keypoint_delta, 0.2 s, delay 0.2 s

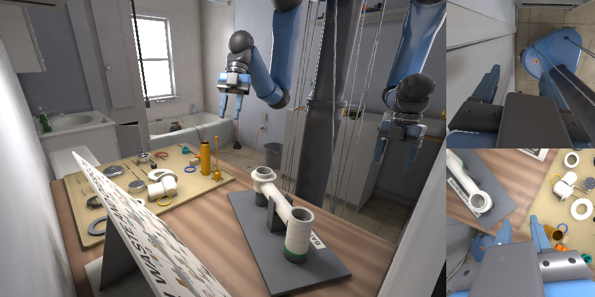R 17 157 634, -17 90 -41, -97 -7 24, 34. L 518 297 582, -6 99 -10, -54 5 84, 70. Base. Camera 1268, 0 39 92, 100 1 0

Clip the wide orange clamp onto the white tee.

R454529572473510523485508552 L500500500 B500500500
